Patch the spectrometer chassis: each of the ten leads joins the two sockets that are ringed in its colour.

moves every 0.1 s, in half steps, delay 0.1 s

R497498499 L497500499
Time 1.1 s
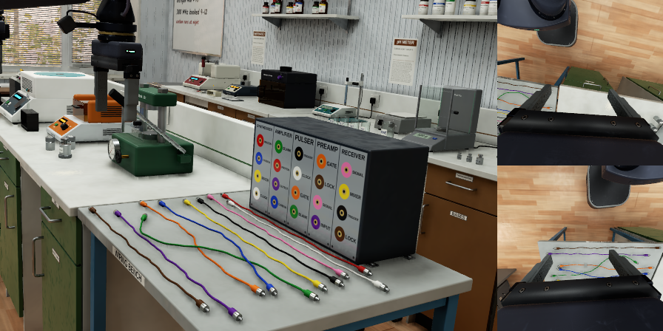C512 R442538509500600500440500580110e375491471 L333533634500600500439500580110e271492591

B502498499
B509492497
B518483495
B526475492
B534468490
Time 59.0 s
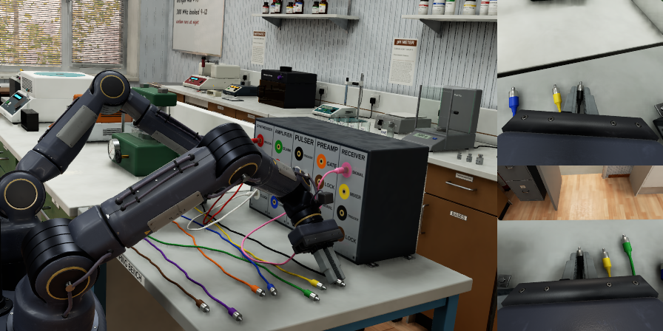C512 R555621530543570444421500439012e494550499 L473621663486571569598500520012e415539612

R485466500503496501500 L492474488500502500500
R475440503504488500500e483462473 L486454480500504500500
R470426507506478499500e474452459 L483440473500506500500e464470490
R475426512508470498500 L483432468500510500500e457466487
R482434517510466498500 L484426466500514500500e452464483
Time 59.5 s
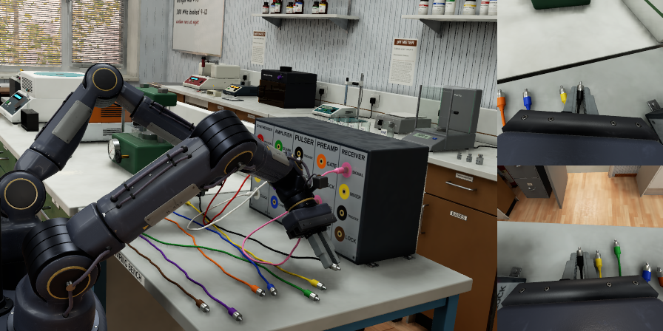C512 R550608531550572452429503430012e488540491 L471611659489571570599500516012e407532610

R489442518510466498500 L490424460500516500500
R493446519510464498500 L498426457500520500500
R492444521513462499500 L505426454500524500500
R491444519513462499500 L515430451500526500500
R493444519512462497500 L527436448500528500500
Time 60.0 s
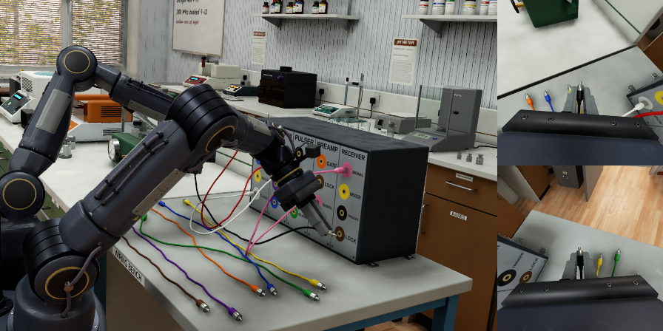C512 R547593537563575478456512411012e480530478 L470591648502571571600500498012e394523603

R493446519510464498500 L537446447500528500500
R493448519510464498500 L543454449500528500500
R494448520513462499500 L547458449500530500500
R493450519513464499500 L548460451500530500500
R494450520510462498500 L549460449500530500500
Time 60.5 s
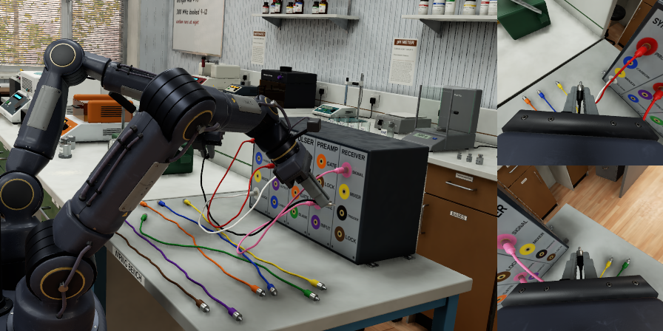C512 R546579542567574509488522403012e471525466 L481578634520571568596500471012e393521600

R495452522510462498500 L550462450500530500500
R498454523510464498500 L551466452499530498500
R503456525512464497500e506510475 L551466452499530498500
R509458529513462499500 L552466450500530500500
R518468534511464499500 L552468451500530500500
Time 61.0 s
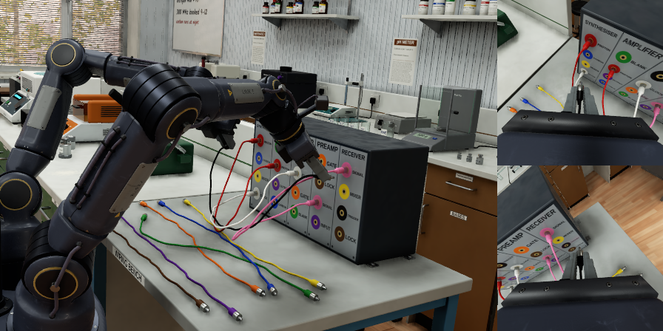C512 R546567549560570538522531408012e471526459 L495568621538571559584500446012e396521599

R528478538510466498500 L551470454501530497500
R535494537510470498500 L552472456501530497500
R536508530507476497500 L553474453500528500500
R532526522504484498500 L553480458500526500500
R525546517502492499500 L552486465500524500500
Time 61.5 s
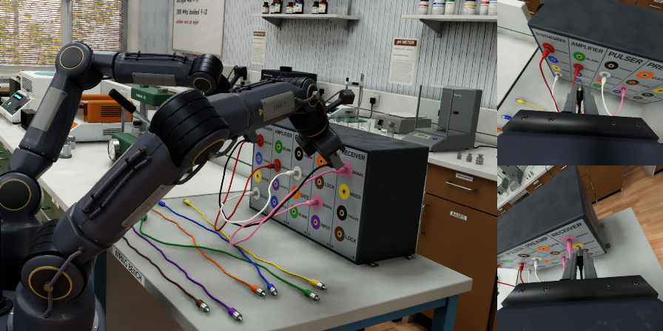C512 R555565558548566558547537420012e483536460 L510561608553571547566500425012e404524598

R515566513 L549496477499520498500
R502580508 L547508487499516498500
R490586516 L546520499500512500500e539526513
R482584528 L544532508500508500500
R479572536 L535536514499506498500
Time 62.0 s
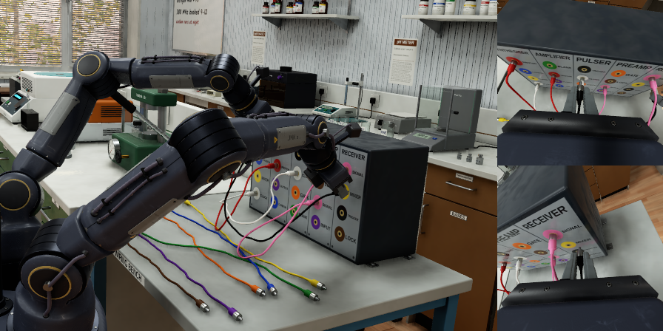C512 R557583561547565559548538421012e487540461 L523563604559571538554500416012e412528599

R479554532 L526532514
R487534524 L519520513
R501512513 L513508509
R507502506 L507500506
R503498503
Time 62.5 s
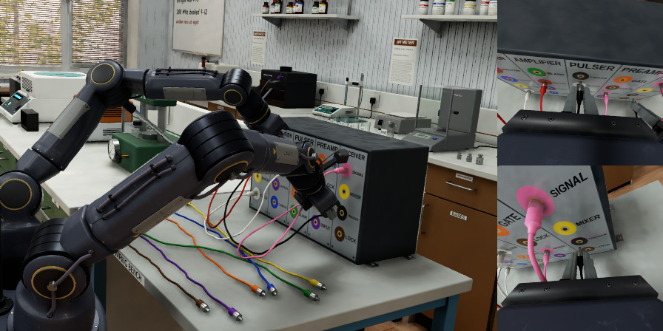C512 R555596568547565559548537421012e490541466 L531570608561571536552500414012e418533601

L498498501
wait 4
L496498500
hold
hold
hold
R501498502 L502498504
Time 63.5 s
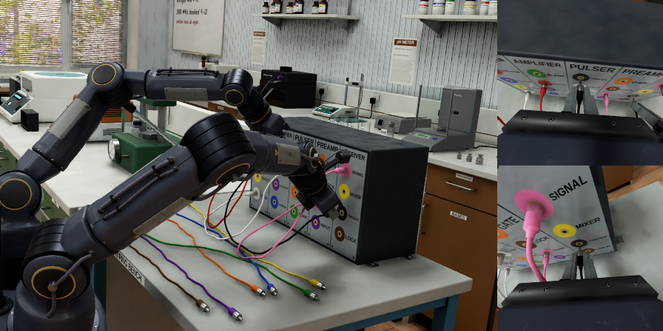C512 R555596569547565559548538421012e490541467 L531570608561571536552500415012e418533601

R504498505 L505500506
R508498507 L508500507
R510498508 L510498508
R513498509 L513498509
R516498510 L514498511502500499500
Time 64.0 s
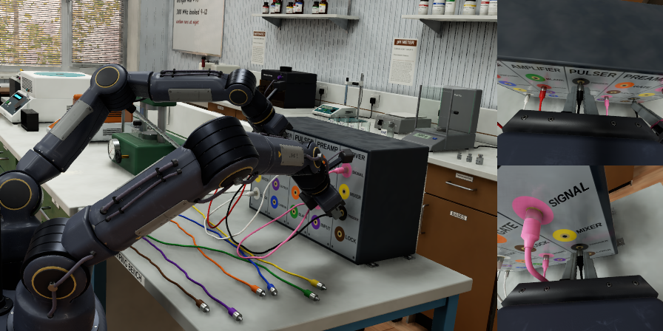C512 R557596570547566559548537421012e491543468 L534570610560571536552500415012e420534601

R522498514 L520498515
R527498516 L526498519
R525498517
R518498511
R510496507 L508498507
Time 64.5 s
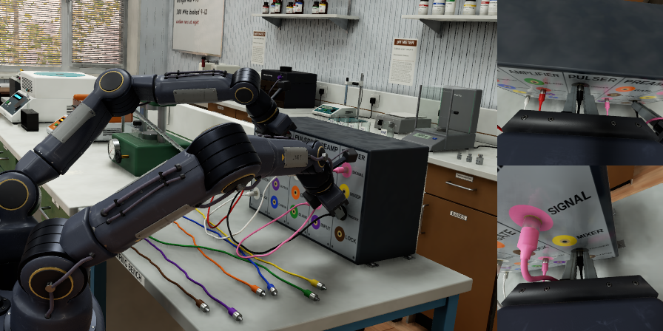C512 R559596571546567559548537421012e494546470 L535570611559572536552500415012e424537600

R501496502 L499498503
R500496500 L498498501
hold
R501496502
hold
L499498503
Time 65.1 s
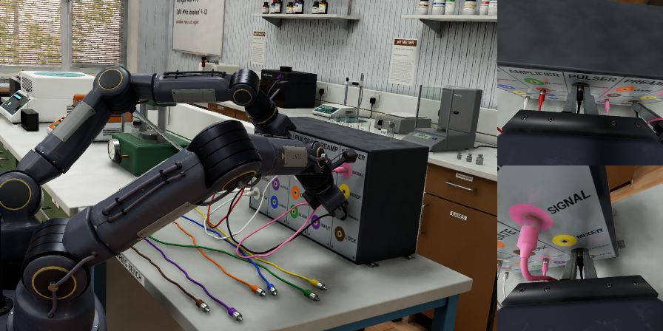C512 R559596571546566559548537421012e493544470 L535570611560571537552500414012e423536601

R498496501 L496498502
R495496498 L493498499
hold
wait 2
L496498500500500500500
hold
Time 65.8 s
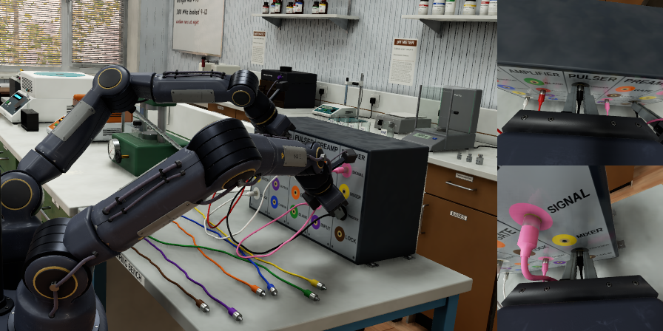C512 R559596571547565559548538421012e492544469 L535570611561570537552500414012e421535601

hold
hold
L496498500
hold
hold
hold
R494496496500500500513 L496498500500500500513
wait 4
L500500500
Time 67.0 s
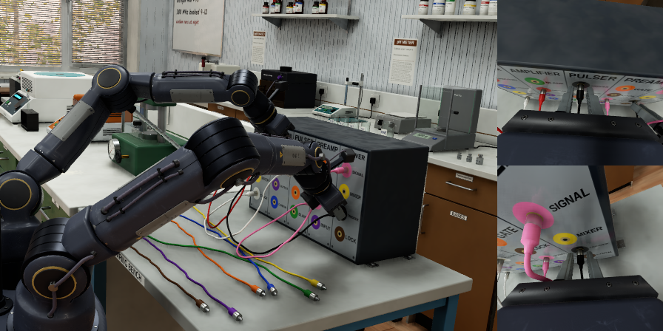C512 R558596570547565560548538421025e492543469 L535570610561570537551500414025e421535601

R495496498 L495494498
R483478482 L477476489500498500500
R470456463 L456458481500494500500
R457438445 L432452483500484500500
R449430438498502501500 L417460497500474500500
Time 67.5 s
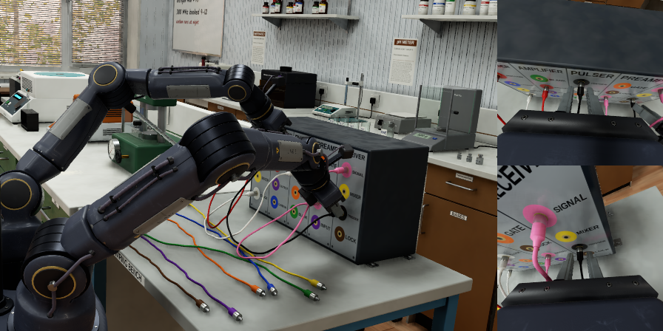C512 R556592567547565560548538421025e489540465 L531566609560570538553500415025e418532600

R452432439496510500500 L415484517500468500500
R458442447494520501500 L422508532498464501500
R467458453490528502500 L427522543499462503500
R473470457487534501500 L431528545501462502500
R476484458487538501500 L433532546500462500500
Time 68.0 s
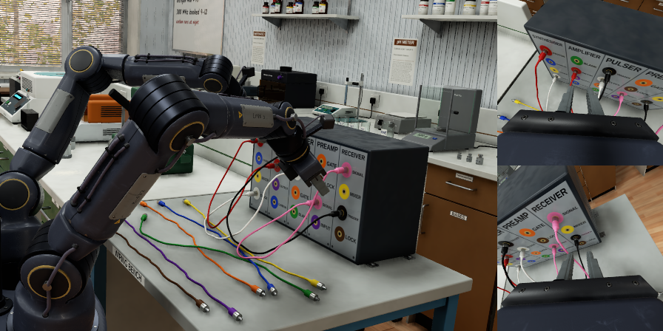C512 R544575550555569547534533412025e468525458 L508564615544571555578500437025e404523598

R474498459487538501500 L433534546500462500500
R478516462487536501500 L435534546500464500500
R481532469487536501500 L436534543500464500500
R486540475487538501500 L436536543500464500500
R491544480487538501500 L437538545501462502500
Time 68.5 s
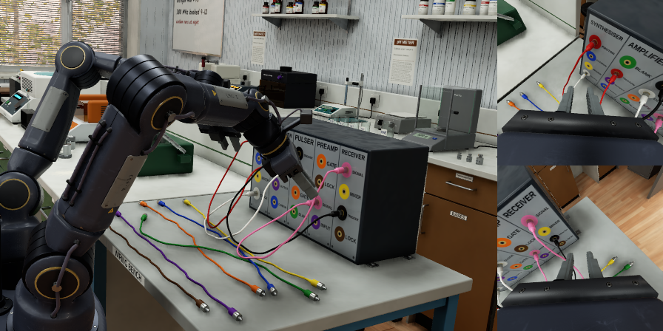C512 R539578541565573521505524403025e464522461 L493573626526570566593500464025e400522598

R492546482487536500500 L438540547498462501500e500506513
R492546482487536500500 L439542544498464501500e500508515
R492546482489538501500 L439540544500464500500
R493544481489536501500 L442540540500464500500
R493546481487536501500e542526549 L446550541500462500500
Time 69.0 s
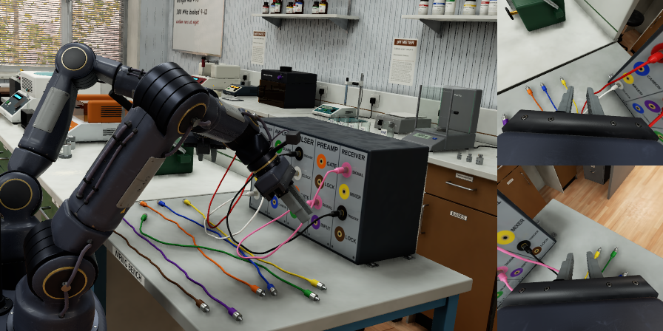C512 R537590536567574489471513405025e472525472 L476584638502571571600500498025e399523600

R496544482487536501500 L454560539500464500500
R499548483487538501500 L467574538501464502500
R500546485489534501500 L480580533501468502500
R502546486492526502500 L494570525500480500500
R502542486494518501500 L499554516499490498500
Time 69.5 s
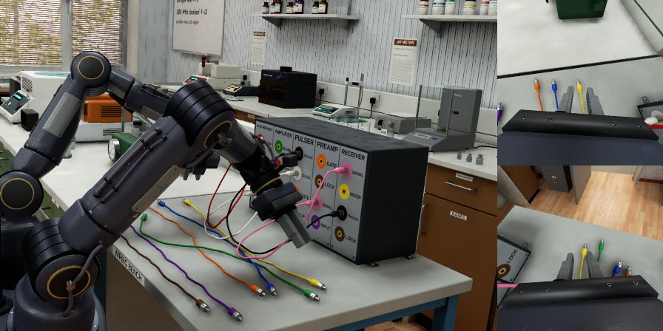C512 R537603532557571460441502419025e482532485 L466602649478570567595500531025e407528605

R500524491 L501526506
R499506498 L500506500
hold
hold
R508516490500502500500 L494514511500498500500
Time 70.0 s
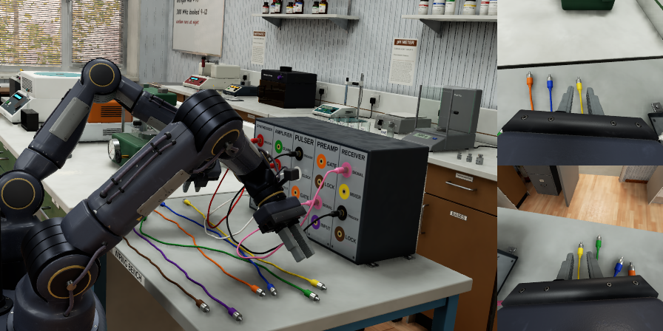C512 R537609530554570453435500424025e485535489 L466609651476571566594500535025e411531607

R518534481 L489532523
R525544477500504500500 L487544528501496502500
R525544477 L487542528
R519536480502502499500 L489534523500498500500
R513526485502502499500 L490524516499498498500
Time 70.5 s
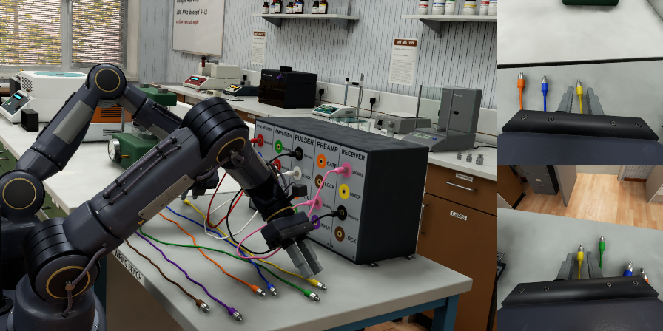C512 R542617526552570452433500426025e488539489 L464618657473570566593501537025e413535609

R506512493500502500500 L494512507
hold
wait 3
R501502497500500500475 L499500498500500500475
hold
hold
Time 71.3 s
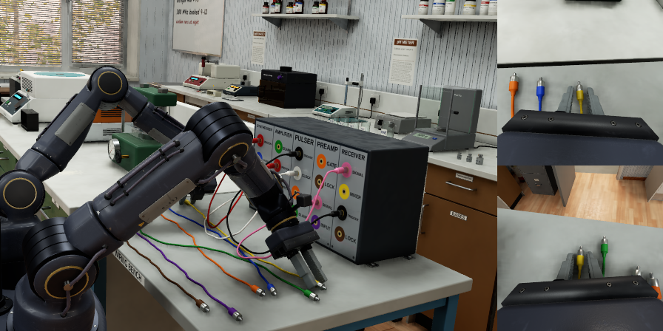C512 R544621524552570452432500427025e489540489 L463621659473571565593500538025e414536611

hold
hold
hold
L500500500
hold
R496492502503498501500 L502488495500502500500
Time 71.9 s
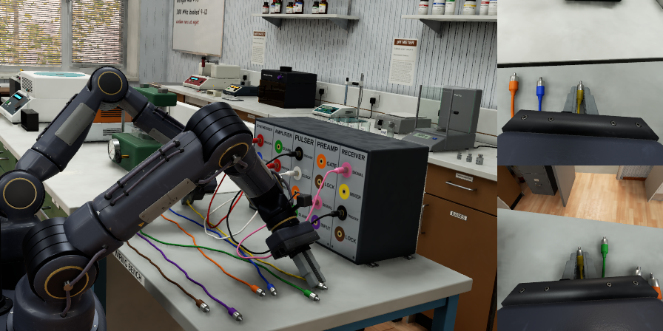C512 R544621524552570451432500427012e489540489 L463621659473571565592500538012e414536611

R491474509503494501500e493490485 L506470489501508497500
R487454515504486500500 L511452482499516494500
R486446517508478498500 L513446481498526492500
R490446520510472498500 L516446482496532491500e449470495
R495444522510468498500 L518444483496534491500e443472496
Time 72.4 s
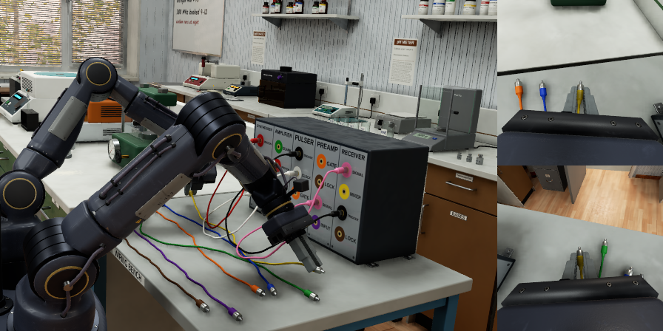C512 R542612528557572462441504419012e486536485 L466611655486572568597496524012e408531608

R497444526511466499500 L520444486498536490500
R498444525511466499500 L523444487498536490500
R502444523510468498500 L524444491497534488500
R505444524510468498500 L523444494495534489500
R506444526511468499500 L523442494496536491500
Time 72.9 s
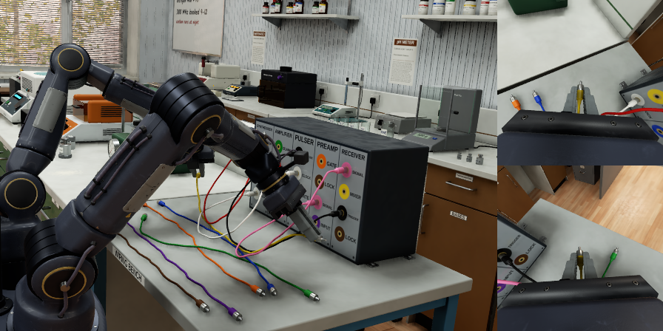C512 R542596535567574490471513405012e475527472 L473595652517575564598487489012e390523606

R506444526511468499500 L523442492498536490500
R506442526513466499500 L524442491497536488500
R505442524513466499500 L523444492497536488500
R503442525511468499500 L524444491498536490500
R503444525510468498500 L524442489498536490500
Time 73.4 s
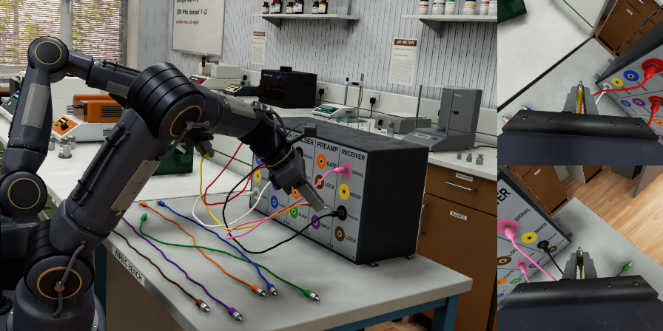C512 R544582542566573516499522403012e470524465 L479582650542573553589478460012e380521604

R506444526510468498500 L523442492495534489500
R505444524511468499500e502508477 L523444492495534489500
R508446527511466499500 L531448495498536490500
R514452531511466499500 L535452499498536490500
R522460534511468499500 L540464506498536490500
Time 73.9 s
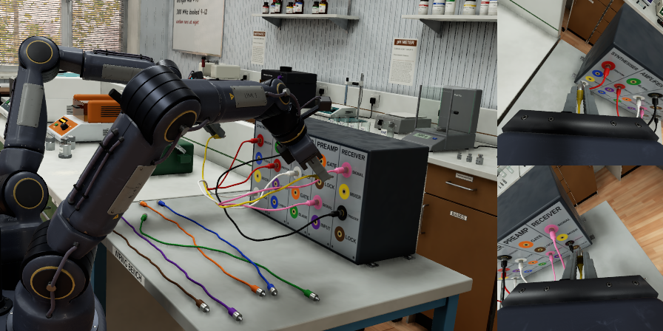C512 R546566550557570544530532410012e470526458 L488566649565570531567468433012e375522606

R529474533510472498500 L544480510498534490500
R534490531510476498500 L545496517498528492500
R537506527506482499500 L542512520499520494500
R534522522504488498500 L534532517498512496500
R525536517 L521550512
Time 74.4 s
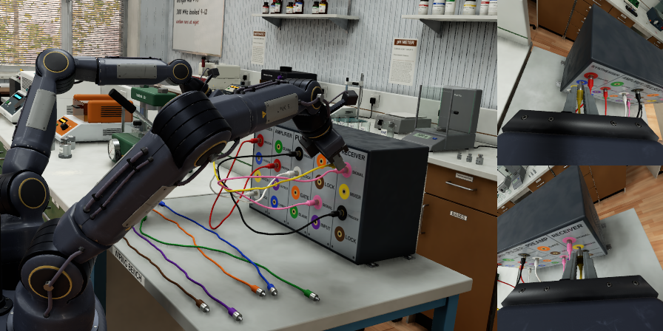C512 R556566558547566559548538420012e482535460 L499567653574566514549463421012e382529617

R516548510 L511566504
R505558506 L505582496502500499500
R493558510 L508588485
R487546519 L518580472
R481534531 L522568466
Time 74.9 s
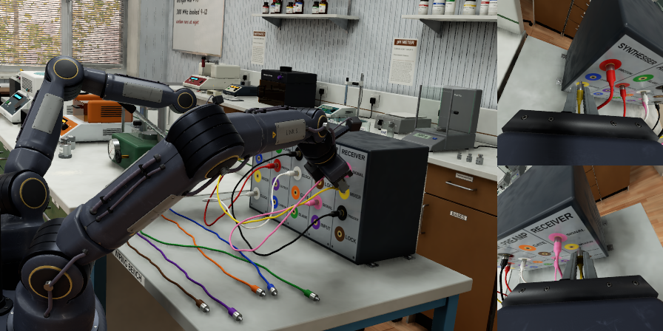C512 R557579561547565559548538421012e485538461 L502586652574566514548463421012e384533620

R479522536 L518552472
R486510531 L514532483
R499502516 L511512495
R505498506 L508502503
hold
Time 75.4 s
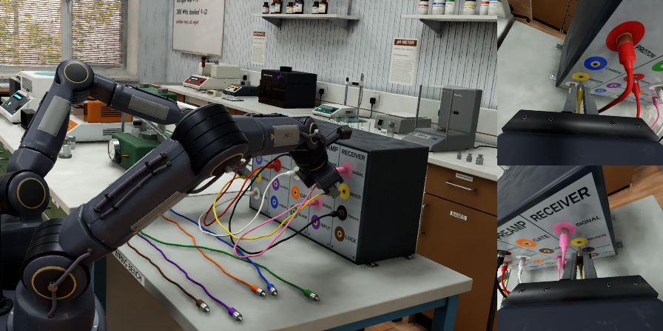C512 R555583568547565559548537421012e487538466 L507596648574566514548463421012e390534621

R500498500
L499496498
hold
R500498500 L500498500
R503498503 L501496502
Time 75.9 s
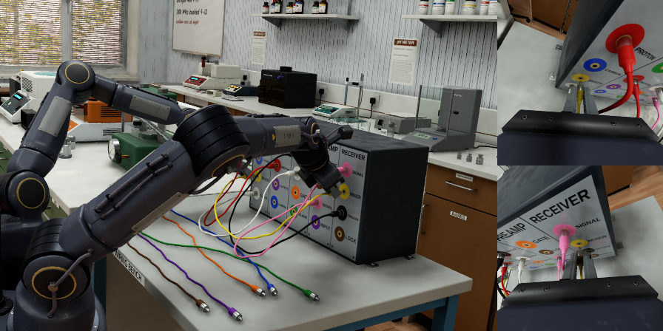C512 R556583569547565559548538421012e488539467 L508596648574566514548463421012e391535621

R507498506 L506496504
R510498507 L510498507
R513498509 L512500508
R516498510 L515498508
R518498511 L518498511
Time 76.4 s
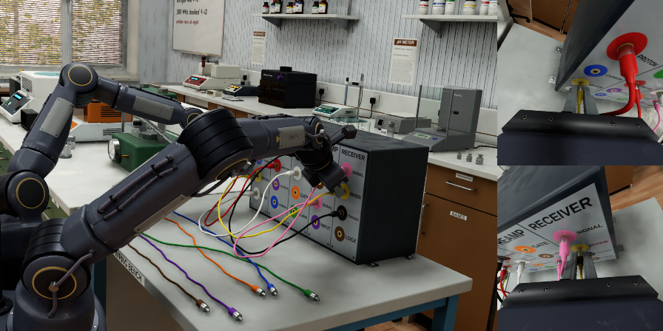C512 R558583570547566559548537421012e489540468 L510596649574566514548463421012e393536622

R526498514 L525498515
R527498516 L526498514
hold
R516498510 L515496508
R506496504 L505496502
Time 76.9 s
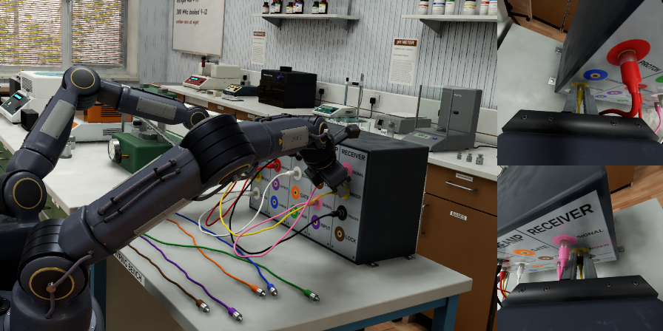C512 R559583571546567559548537421012e491543471 L511596650573567513548463421012e396539623

R503496501 L500496500
R503496501
hold
hold
R500496500 L497496499
R497496497 L494496496
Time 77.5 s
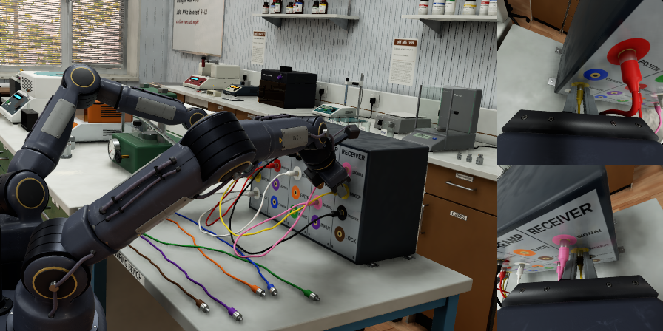C512 R559583571546566559548537421012e491542470 L511596650574566514548463421012e394537623

R494496496
hold
hold
L497496497
hold
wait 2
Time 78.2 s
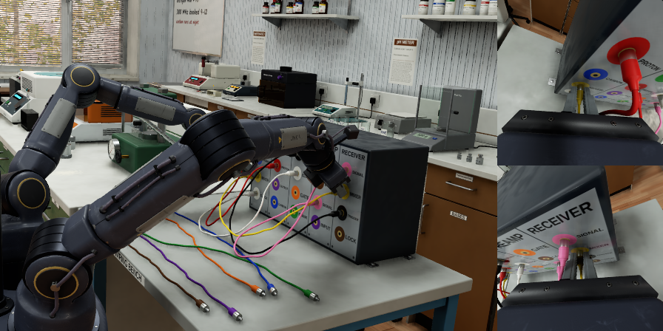C512 R559583571547565560548538421012e490541469 L511596650574566514548463421012e394537623

R494496496500500500513 L497496497500500500513
hold
hold
hold
hold
hold
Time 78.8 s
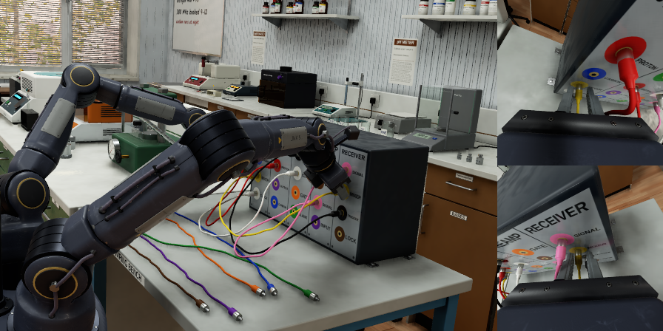C512 R559583570547565559548538421024e490541469 L511596649574565514548463421025e394537622

R492494502 L496500500
R479484488 L481488498
R462470471 L464470493
R448450454 L446452488
R444438442 L436444486
R453440442496512502500 L430440486500498500500
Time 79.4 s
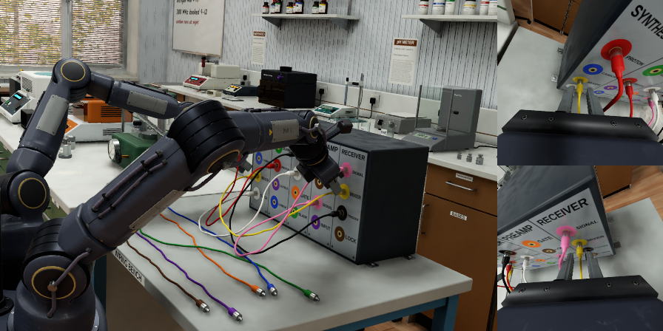C512 R551576563547565559548538421025e480533460 L503589648574565514548463421025e383531619

R465452448493524503500 L428438487501494502500
R472470458493532503500 L439450493501486506500
R476482463493534503500 L454462495502476508500
R476492463491536504500 L459472497502470508500
R472502464491536504500 L459476497502468508500
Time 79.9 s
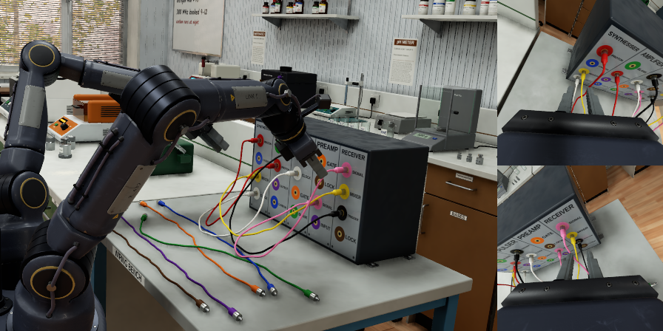C512 R543567551558569543526534410025e466523460 L487576646569568525560466428025e372521605

R471510467490536502500 L457484498502468510500
R472518469490536502500 L456492496502468510500
R477526473493536503500 L457502498502468508500
R476530476493536503500 L456510496502468508500
R476532476491536504500 L458518495502468510500
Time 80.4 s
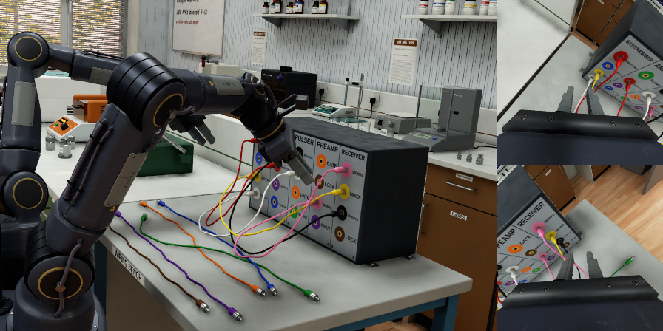C512 R536571543566574516493527404025e463521464 L475574645553572544581472448025e370518598

R476532478491536504500 L463524495504468509500
R476532478491536504500 L467528495504468509500
R476534478493536503500 L467530495502468508500
R476532478492536502500 L467530495502468508500
R475530479490536502500 L466532494502468508500
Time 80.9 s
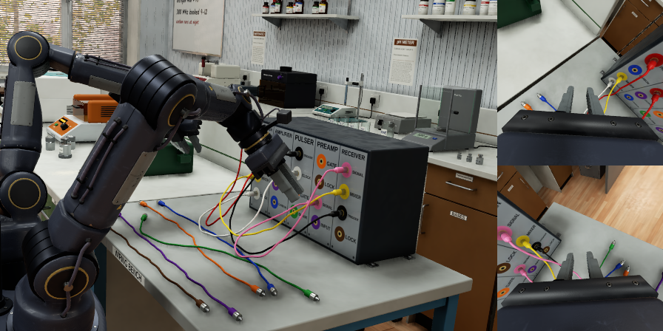C512 R531579537564576491464520409025e467522470 L467580644534574558594480471025e372518598

R475530479490536502500 L469532495502468510500
R475532479491536504500e528516536 L469532495502468510500
R475534479491536504500 L469532495504468509500
R477532480493536503500 L470532496503468507500
R480532481493536503500 L471534496502468508500
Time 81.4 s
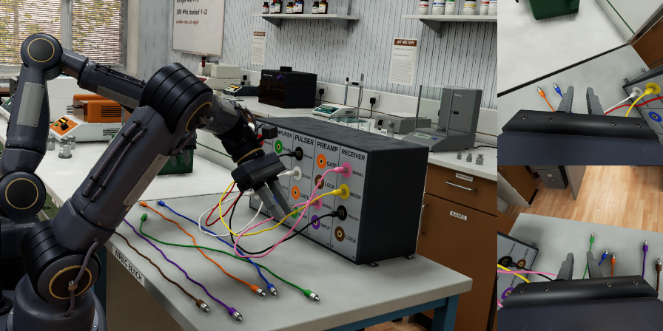C512 R524588532555576464435511425025e473525480 L459589643509574566599488500025e379519601

R480536481491536504500 L474534497502468510500
R483538482491536504500 L475536498502468510500
R485536483493536503500 L477536502502470508500
R485538483493536503500 L478536501502470508500
R487540482492534502500 L481536502502470508500
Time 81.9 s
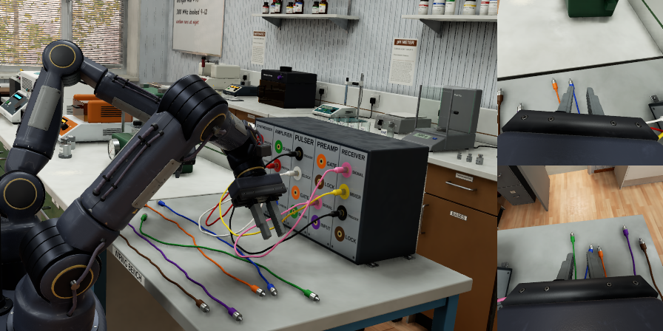C512 R520598527536573443413504451025e479530489 L452599643483573566596496529025e391522604

R492544482494528501500e514518531 L486540502501476506500
R495542485496518502500e508514523 L489540505502486504500
R496528491498510501500 L491526504501492502500
hold
L497500499
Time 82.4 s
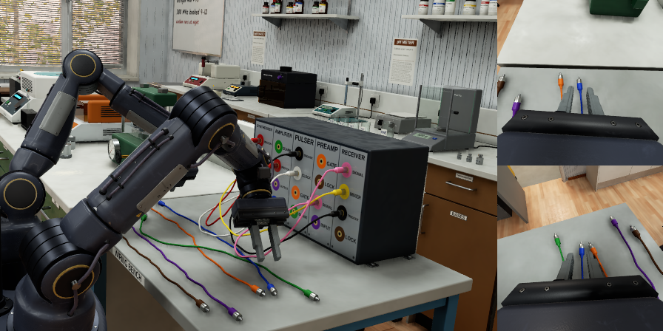C512 R518609524521571432404500471025e482535496 L449609645467571563589500546025e400527607

R499498498
hold
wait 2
L501498497
hold
hold
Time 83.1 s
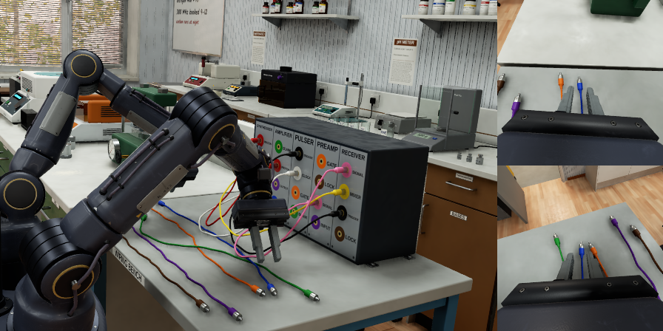C512 R518609524521571433404500470025e482535495 L449609644468571563589500546025e400527607

hold
R504512480500494500497 L493516510
R509526463500488500500 L489534523
R511538457500486500500 L483544530
R508544465501488502500 L484544527
R503540479501492502500 L486536522
